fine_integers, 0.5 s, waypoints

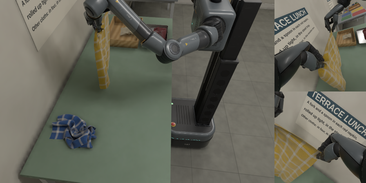R 647 26 439, 33 12 -94, 94 7 34, 0, tips 16 38 124, 24 49 125, 6 49 125, -14 43 56. L 651 261 442, -2 -20 -98, -56 81 -15, 0, tips 16 -37 125, 24 -52 125, 6 -51 126, -14 -43 56. Base. Camera 391 1151 963, 5 -68 -73, -100 -8 1
64733,2620,43922,19736,21675,4709,0,1580,3762,12427,2365,4914,12451,560,4855,12508,-1354,4265,5645,65059,26143,44233,8974,-29142,2789,0,1598,-3690,12451,2394,-5238,12495,560,-5092,12589,-1356,-4275,5613,0,0,0

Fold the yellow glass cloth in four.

64696,2557,43972,19737,21669,4756,19,1925,6011,11552,2280,3782,11985,560,3848,11938,-1334,4187,5713,65009,26153,44261,9021,-29182,2800,0,1845,-5688,11772,2301,-4316,12129,560,-4036,12047,-1341,-4245,5634,3,0,3
